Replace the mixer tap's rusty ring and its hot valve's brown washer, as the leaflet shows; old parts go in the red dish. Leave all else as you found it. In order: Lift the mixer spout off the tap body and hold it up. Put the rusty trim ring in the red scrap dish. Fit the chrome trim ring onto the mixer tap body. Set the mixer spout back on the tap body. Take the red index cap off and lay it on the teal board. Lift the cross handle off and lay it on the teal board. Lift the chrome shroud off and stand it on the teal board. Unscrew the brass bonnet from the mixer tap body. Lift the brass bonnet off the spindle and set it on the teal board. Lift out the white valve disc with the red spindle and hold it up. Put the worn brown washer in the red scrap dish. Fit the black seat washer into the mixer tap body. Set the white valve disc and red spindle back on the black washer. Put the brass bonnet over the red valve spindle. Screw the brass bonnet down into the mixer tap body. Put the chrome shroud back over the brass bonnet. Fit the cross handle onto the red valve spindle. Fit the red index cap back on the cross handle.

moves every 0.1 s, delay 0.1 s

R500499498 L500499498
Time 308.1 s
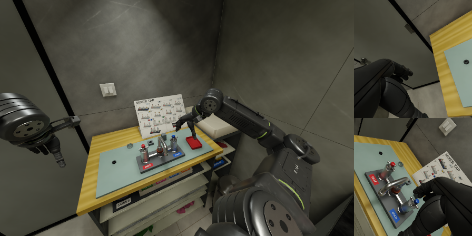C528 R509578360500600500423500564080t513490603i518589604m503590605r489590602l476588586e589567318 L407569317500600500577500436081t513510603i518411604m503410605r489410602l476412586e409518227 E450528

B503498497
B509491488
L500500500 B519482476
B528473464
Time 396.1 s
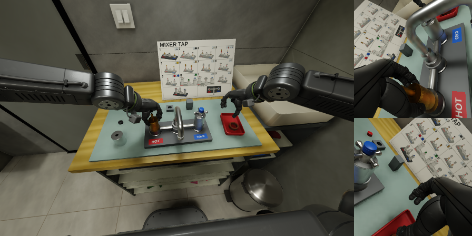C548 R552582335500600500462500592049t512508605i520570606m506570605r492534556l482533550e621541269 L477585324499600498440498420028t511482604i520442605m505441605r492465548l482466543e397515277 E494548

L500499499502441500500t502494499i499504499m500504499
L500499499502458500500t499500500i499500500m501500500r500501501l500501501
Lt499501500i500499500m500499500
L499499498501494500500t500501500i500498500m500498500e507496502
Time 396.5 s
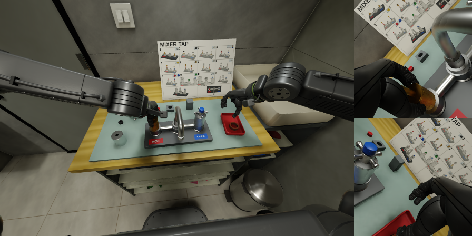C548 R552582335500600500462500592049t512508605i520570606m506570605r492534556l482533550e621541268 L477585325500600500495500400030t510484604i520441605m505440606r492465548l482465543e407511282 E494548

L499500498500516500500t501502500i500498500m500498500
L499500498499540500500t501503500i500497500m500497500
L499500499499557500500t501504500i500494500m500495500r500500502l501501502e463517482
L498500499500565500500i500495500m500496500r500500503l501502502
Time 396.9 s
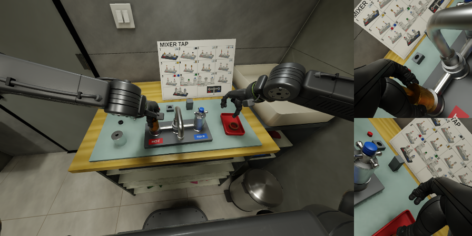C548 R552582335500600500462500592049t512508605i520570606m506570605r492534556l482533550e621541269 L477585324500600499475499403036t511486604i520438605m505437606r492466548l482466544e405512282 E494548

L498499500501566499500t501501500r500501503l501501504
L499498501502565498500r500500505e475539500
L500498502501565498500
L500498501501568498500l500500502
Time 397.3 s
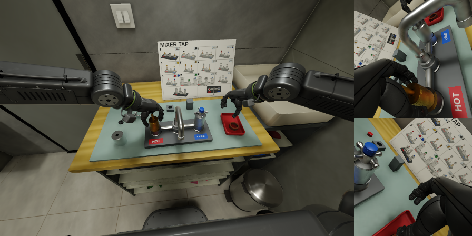C548 R552582335500600500462500592049t512508605i520570606m506570605r492534556l482533550e622541269 L477585324498600499418498444041t512488604i520434605m505434606r492466553l482467548e396519278 E494548

L500499500500572498500
L500499498499575497500r500500501e521538532
L501498498499572497500t501497500i500503500m500503500l500500501
L501498498499556497500t500495500i500505500m500506500
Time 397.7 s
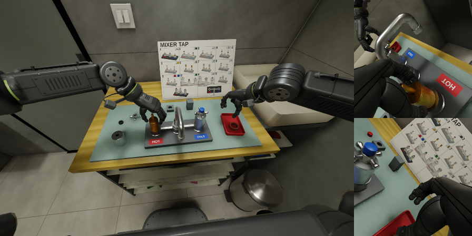C548 R552582335500600500462500592049t512508605i520570606m506570605r492534556l482533550e622541268 L477585325498600500402498518041t512487604i520434605m505434606r492466555l482468549e396535285 E494548

L501498498500535498500i500505500
L500499498500514499500t500496500i500506500m500506500
L499500499500498500500t500501500i500506500m500506500
L499500499500474501500i500506500m500506500e486493488
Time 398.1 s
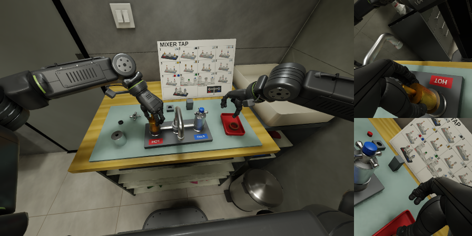C548 R552582335500600500462500592049t512508605i520570606m506570605r492534556l482533550e622541268 L477585324501600499416501554031t513484605i520440606m505440606r492466555l482467550e403539292 E494548

L499500499500452501500t500497500i500502500m500502499
L498500499501435501500t501490499i499503499m500503498r500500499l500500499e470475468
L498500500501429500500t501485497i498506498m500506497r500500497l501500498
L499499499501430499500t502485497i498508498m500508497e487455470
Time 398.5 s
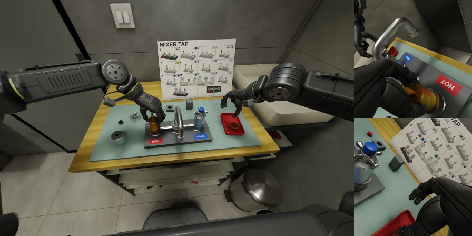C548 R552582335500600500462500592049t512508605i520570606m506570605r492534556l482533550e622541269 L477585325498600500400498507029t512483605i521441606m505441605r492466555l482467549e397536286 E494548

L500499499501433498500m499509497l501500498
L500499498501435498500r500500498l500500498e509455484
L500499498501436498500r500500498
L500498498501435499500i499509498r499500498l500500498
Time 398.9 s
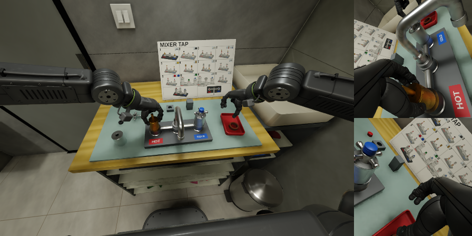C548 R552582335500600500462500592049t512508605i520570606m506570605r492534556l482533550e622541269 L477585325498600499423498437028t512482604i520442606m505441605r492466552l483467547e395521278 E494548

L499498499501431499500
L500498499502435499500t501492499i499505499m500505499r500500499
L500498499503451500500t500499500i499501500m500501500r501500501l500500501
L500498498502472500500t500501500i500499500m500499500
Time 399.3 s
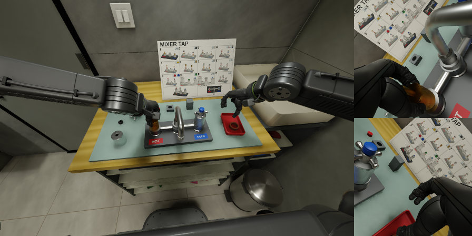C548 R552582335500600500462500592049t512508605i520570606m506570605r492534556l482533550e622541268 L477585325500600498484498401028t511483604i520442606m504441605r492466550l482467545e403513281 E494548

L499499498501490500500t501501500i500498500m500499500r500500501
L499499498500509500500t501502500i500498500m500498500
L499500498500533500500t501502500i500497500m500498500e476510489
L499500499500553500500t501504500i500494500m500495499r500500501l500500501
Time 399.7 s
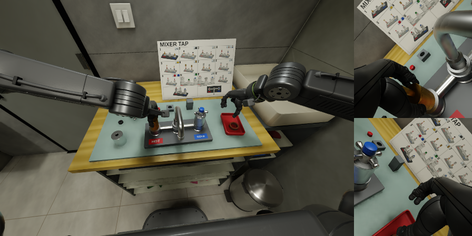C548 R552582335500600500462500592049t512508605i520570606m506570605r492534556l482533550e622541269 L477585324500600500493500400033t511484605i520439606m504438606r492466552l482467546e407512283 E494548

L498500499500563500500t501503500m501495499r500500502
L498499499501566499500m501497500l500500501
L499498500501566498500r500500502l500500501e475537497
L500498501501565498500l500500501
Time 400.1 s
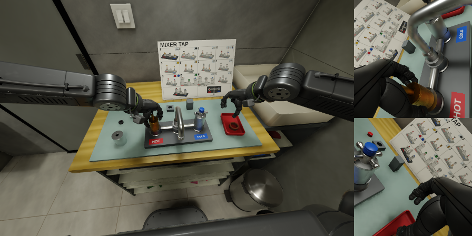C548 R552582335500600500462500592049t512508605i520570606m506570605r492534556l482533550e622541269 L477585324498600498433498426041t512487605i520434606m505434605r492466553l482467547e397517278 E494548

L500498501501567498500r500500502l500500501
L500499500500570498500l500500502
L500499499500574498500e519538531
L501499499499575497500t500499500i500502500m500502500
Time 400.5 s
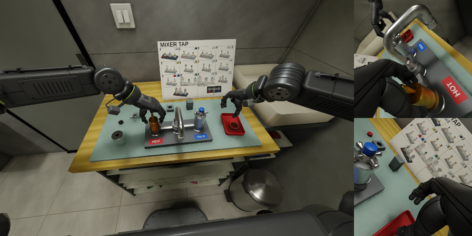C548 R552582335500600500462500592049t512508605i520570606m506570605r492534556l482533550e622541269 L477585325497600500400497491041t512488605i520434606m505434606r492466555l482468549e393532282 E494548

L501498499499562497500t500495500i500506500m500506500e532516530
L501498498499542498500
L500499498500522499500t500495500i500506500m500506500
Lt500496500i500507500m500506500
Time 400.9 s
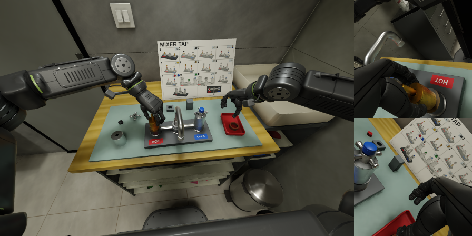C548 R552582335500600500462500592049t512508605i520570606m506570605r492534556l482533550e622541268 L477585324500600499415500552032t512484605i520439606m505439606r492466555l482467550e402539291 E494548

Lt500501500i500507500m500506500
Lt501496499i499503499m500502499
Lt501489498i499504498m500503498r499500498l500499499
Lt501483496i499506498m500505497l501500498
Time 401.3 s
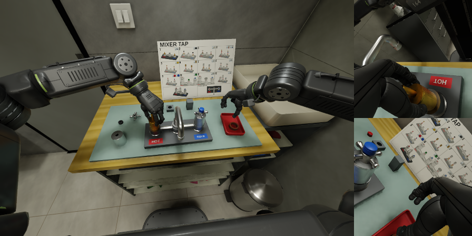C548 R552582335500600500462500592049t512508605i520570606m506570605r492534556l482533550e622541268 L477585324500600500418500557030t513484605i520442606m505442606r492466555l482467550e403539292 E494548

Li499507498m500506497r500500497
Lt501484497i499509498m500508498l501499498
L500499499500498500500t501485497r500500498l501500498
L500499499500494500500r500500498
L499499499500478500500r500500498l500500498
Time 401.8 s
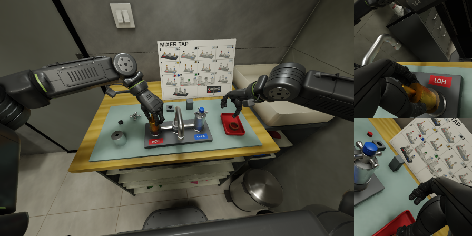C548 R552582335500600500462500592049t512508605i520570606m506570605r492534556l482533550e622541268 L477585324500600500417500556028t513482604i521441605m505442605r492466552l483467547e403539292 E494548

L499499499501457500500e475489478
L499499499501439500500r500500498l500500498
L499499499501430500500e473468466
L499499499500429499500
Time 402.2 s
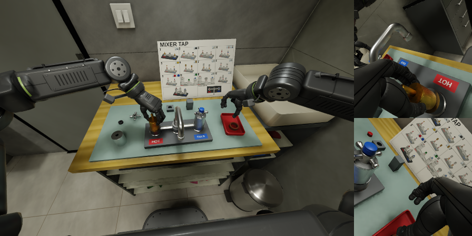C548 R552582335500600500462500592049t512508605i520570606m506570605r492534556l482533550e622541268 L477585325499600500402499522028t512482604i521441605m505442605r492466550l482467545e397536287 E494548

L499499499500432498500r500499498l500499499
L499499498500435498500
L500499497501437499500e514461492
L500499498501436499500
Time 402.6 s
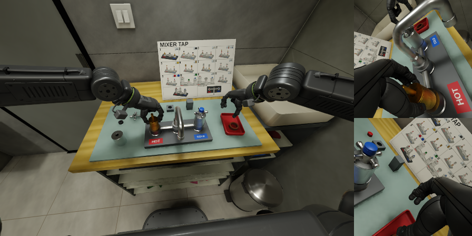C548 R552582335500600500462500592049t512508605i520570606m506570605r492534556l482533550e622541269 L477585325499600499415498448028t512482604i521442605m505442605r492466548l482466544e394523278 E494548

L500499498501432500500t504485497r499499499l500499499
L500499499502432500500t504489498i498506499m500507498
L500499499502446500500t501496499i499502499m500502499r500499500l500500501e537483518
L500499499502466500500t499501500i500499500m500499500r501501501l500501501
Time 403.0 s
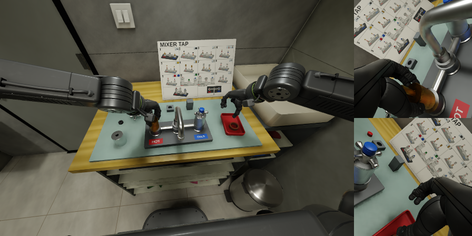C548 R552582335500600500462500592049t512508605i520570606m506570605r492534556l482533550e622541268 L477585324500600498471498404028t511482604i521441605m505441606r491465547l482465543e402514280 E494548

L500499498501486500500t500501500
L499499498501502500500t501502500i500498500m500498500
L499500499500525500500t501502500i500498500m500498500
L499500499500547500500t501505500i500494500m500494500r500500501l500500501e467515485
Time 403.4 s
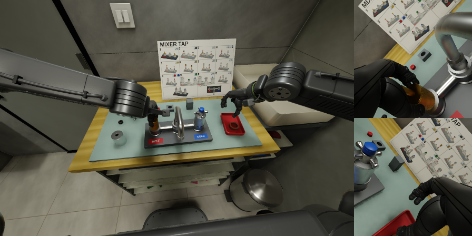C548 R552582335500600500462500592049t512508605i520570606m506570605r492534556l482533550e622541269 L477584324500600500498500400032t510484604i521440605m505439606r492466548l482466544e408511283 E494548

L498500499500561500500t501503500m500494499l501501503
L498499499500566500500t502502500i499496500m500496499r499499504
L499499500501566499500i499499500m500499500r499500504l500500502e473532494
L500498501501566498500m500501500l500500501
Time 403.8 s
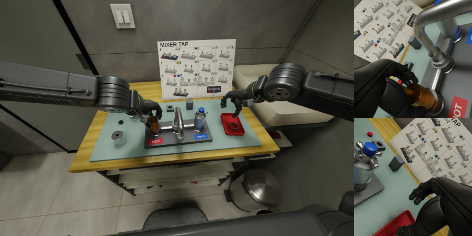C548 R552582335500600500462500592049t512508605i520570606m506570605r492534556l482533550e622541269 L477585324499600498444498417041t511487604i521434605m505433605r492466550l482467546e398517279 E494548

L500498501501567498500l500500501
L500498500500570497500r500500502l500500501
L500499499500572497500l500500501
L500499499500575497500r500500502l500500501e527532534
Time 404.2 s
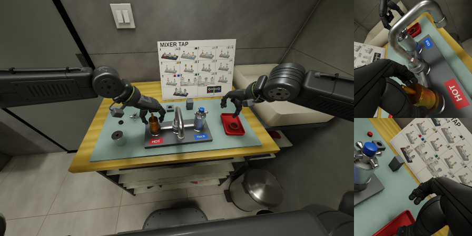C548 R552582335500600500462500592049t512508605i520570606m506570605r492534556l482533550e622541269 L477585325497600499403497476041t512487604i520434605m505434605r492466553l482467547e393530281 E494548

L501499499500566497500t501495500i500505500m500505500l501500502
L501498498500548498500
Li500505500m500505500
L500499498500508500500t500496500i500506500m500505500l500500501
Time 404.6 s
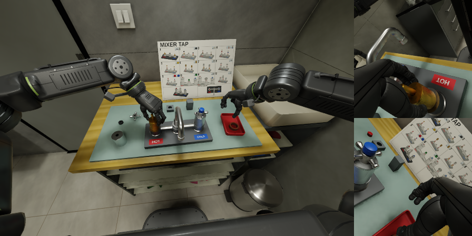C548 R552582335500600500462500592049t512508605i520570606m506570605r492534556l482533550e622541268 L477585324500600500412500547034t513484604i520438605m505437605r492466555l482467549e401539290 E494548

L499500499500489500500t500501500i500506500m500505500e495495495
L499500499500465501500i500503500m500505500
L499500499500444501500t500497500m500501500
L498499499500432500500t501490499i499504499m500502499r500500499l500500499e472472467
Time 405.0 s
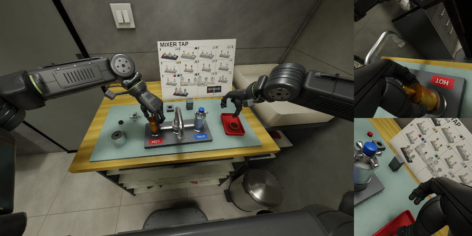C548 R552582335500600500462500592049t512508605i520570606m506570605r492534556l482533550e622541268 L477585324500600500410500543031t512485604i520442606m505441605r492466555l482467550e401538290 E494548

L498499499501429499500t502484497i499507498m500505498r500500497l500500498
L499498499501431498500t502484496i499508497m499507497l501500498
L500498499501434498500t502486497i499509498m499508497l501500498
L500499498501436499500r500500498l501500498e513459489
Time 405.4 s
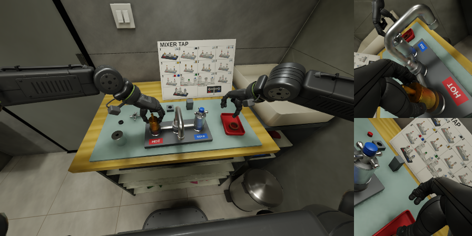C548 R552582335500600500462500592049t512508605i520570606m506570605r492534556l482533550e622541269 L477585325498600499405498470029t513482604i521441605m506440605r492466553l482467548e394527280 E494548

L500498498501436499500r500500498
L500498498501433499500i498509498r500500498l500500498
L500498499502430499500t502488498i498508498
L500498499502441499500t501495499i499504499m500504499
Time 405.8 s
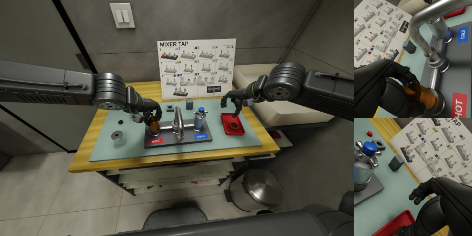C548 R552582335500600500462500592049t512508605i520570606m506570605r492534556l482533550e622541268 L477585324499600498448498415028t512482604i521441606m505440605r492466551l483467546e399515278 E494548

L500498499502459500500t500501500i501500500m501500500r500500501l500500501
L500498499502480500500i501499500m500499500
L499499499501496500500t501501500i500498500m500498500
L499499498500518500500t501502500i500497500m499498500e487504493
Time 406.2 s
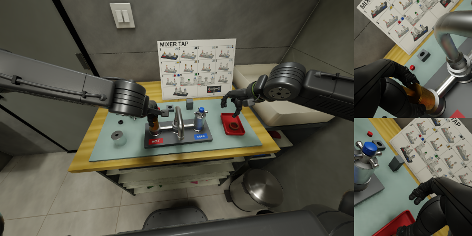C548 R552582335500600500462500592049t512508605i520570606m506570605r492534556l482533550e622541268 L477584325500600500498500400031t511484604i521441606m505439605r492466551l482467546e408511283 E494548

L499500498499542500500t501504500i500496500m500496500
L499500498500559500500i500494500m500496500r500500502l500500501e464516481
L498500499500565500500t501502500
L498498500501566499500r500500503l500500501e471528491
